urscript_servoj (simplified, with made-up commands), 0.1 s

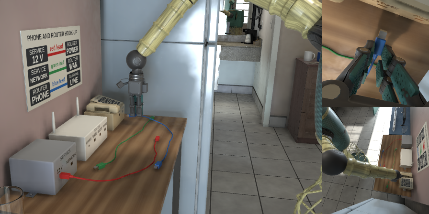R joints 129 42 2 92 -46 -39 18, 713 -568 60, -1 -1 -100, -21 -98 1, 15. Torso joints 672. Base. Camera 703 844 490, -7 -96 -28, -100 6 2
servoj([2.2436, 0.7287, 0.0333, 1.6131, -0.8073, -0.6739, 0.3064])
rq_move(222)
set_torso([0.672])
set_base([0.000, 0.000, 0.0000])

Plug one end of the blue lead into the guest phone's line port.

servoj([2.2378, 0.7254, 0.0413, 1.6014, -0.8013, -0.6746, 0.3027])
rq_move(255)
set_base([0.000, 0.000, 0.0005])
